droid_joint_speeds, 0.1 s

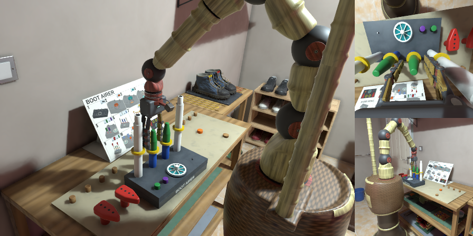R joints -16 3 36 101 1 41 17, 496 142 187, -1 1 -100, 3 100 1, 64. Torso joints 252. Camera -84 816 741, 51 -73 -45, -80 -60 6

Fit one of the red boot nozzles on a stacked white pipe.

[0.00, -0.10, -0.09, 0.01, 0.00, 0.18, 0.00, 0.52, 0.000]
